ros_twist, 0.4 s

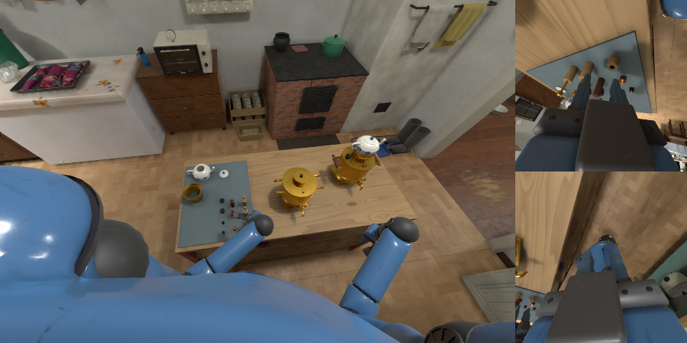R 386 -364 170, 7 -3 -100, -52 -85 -1, 32. L 381 136 87, 29 38 -88, -94 28 -19, 38. Base. Head 14 56. Camera 99 18 945, 55 14 -83, 25 -97 0

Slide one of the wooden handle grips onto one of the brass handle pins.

right_twist: {linear: {x: 0.000, y: 0.000, z: 0.000}, angular: {x: 0.00, y: 0.00, z: 0.00}}
right_gripper: {position: 0.032}
left_twist: {linear: {x: -0.004, y: 0.083, z: -0.035}, angular: {x: 0.63, y: -0.05, z: -0.32}}
left_gripper: {position: 0.038}
cmd_vel: {linear: {x: 0.000, y: 0.000}, angular: {z: 0.000}}
head: {pan: 0.00, tilt: 0.00}
